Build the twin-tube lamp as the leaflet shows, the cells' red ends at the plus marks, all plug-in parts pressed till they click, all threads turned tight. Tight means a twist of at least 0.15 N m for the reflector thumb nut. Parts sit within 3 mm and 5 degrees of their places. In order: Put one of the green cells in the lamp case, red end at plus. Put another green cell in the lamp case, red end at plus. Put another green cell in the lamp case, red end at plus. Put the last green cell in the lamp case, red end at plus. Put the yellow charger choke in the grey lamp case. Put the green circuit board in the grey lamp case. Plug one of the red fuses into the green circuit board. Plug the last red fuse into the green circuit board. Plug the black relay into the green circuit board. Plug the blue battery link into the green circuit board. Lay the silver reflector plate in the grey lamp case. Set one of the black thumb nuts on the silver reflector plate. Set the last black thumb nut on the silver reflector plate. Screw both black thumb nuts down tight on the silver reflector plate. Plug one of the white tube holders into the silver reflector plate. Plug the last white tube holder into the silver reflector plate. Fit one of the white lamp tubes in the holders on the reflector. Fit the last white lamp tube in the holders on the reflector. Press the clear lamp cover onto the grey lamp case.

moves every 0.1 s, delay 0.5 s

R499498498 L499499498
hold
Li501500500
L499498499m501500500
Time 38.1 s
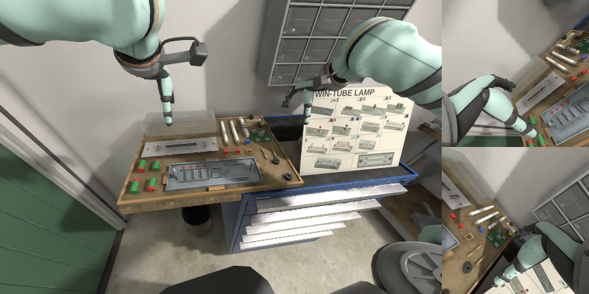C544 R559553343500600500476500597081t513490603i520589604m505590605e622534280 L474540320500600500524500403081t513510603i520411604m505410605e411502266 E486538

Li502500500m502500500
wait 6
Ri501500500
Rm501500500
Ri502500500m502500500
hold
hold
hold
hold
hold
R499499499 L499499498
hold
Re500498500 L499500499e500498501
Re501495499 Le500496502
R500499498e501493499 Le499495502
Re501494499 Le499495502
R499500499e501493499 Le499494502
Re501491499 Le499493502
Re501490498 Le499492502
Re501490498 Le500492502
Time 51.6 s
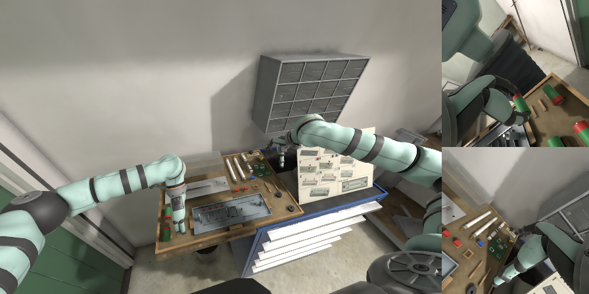C539 R556596355500600500476500597081t513490603i520589604m505590605e621556287 L469627306499600500458499591038t513486604i520436606m505435605e408570282 E486538

L512499505500467499500e489499493
L513499505500466499500
L513499504501466500500
L513499504501467500500
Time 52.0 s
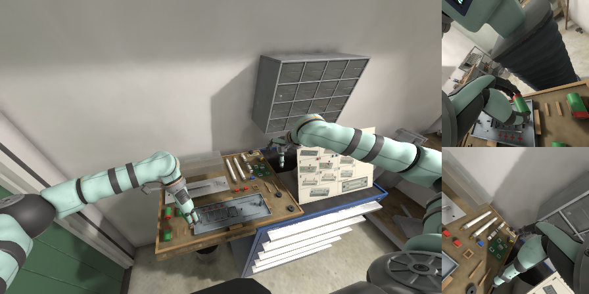C539 R556596355500600500476500597081t513490603i520589604m505590605e621556287 L475624308499600500419499559037t512485604i520436605m506435605e403571279 E486538

L512499505501467499500
L512499505501467499500
L513499504501467499500e505501503
L513499503500467500500e509508504
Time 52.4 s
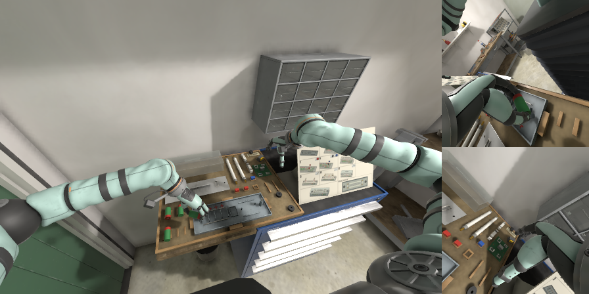C539 R556596355500600500476500597081t513490603i520589604m505590605e621555287 L481624311499600499401499512037t513486605i520436605m506436605e399569277 E486538

L513500504500467500500e513513505
L513499505501466500500
L513498505502466500500
L513499505502466500500
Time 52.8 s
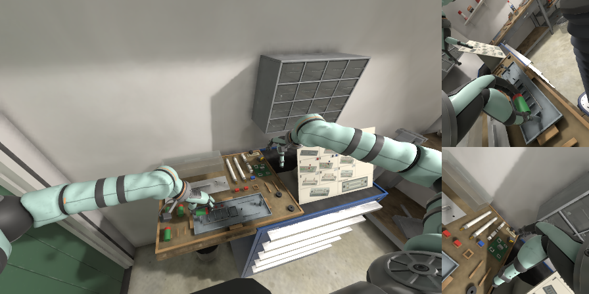C539 R556596355500600500476500597081t513490603i520589604m505590605e621556287 L487624314500600499407499462037t513486605i520436605m506436605e399568278 E486538

L513499504501466500500
L513499504501466500500
L513500505501467501500
L514503505501467501500
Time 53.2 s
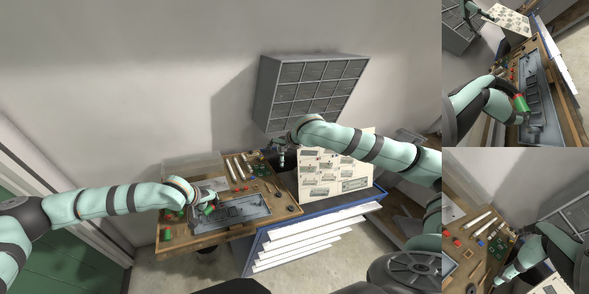C539 R556596355500600500476500597081t513490603i520589604m505590605e621556287 L493624316500600499438499422037t513486605i520436605m506436605e406573281 E486538

L514513505501470501500
L513523504501474501500
L509524502501483501500
L505520500501492500500t502486497
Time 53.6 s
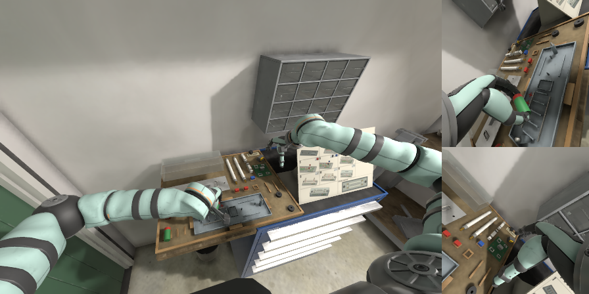C539 R556596355500600500476500597081t513490603i520589604m505590605e621556287 L499624319501600499484499401037t513486605i520436605m506436605e420578285 E486538

L501512499
L499505499
L499501499500500500500t501488498i500506499m500506499
Lt501491499i500505499m500505499
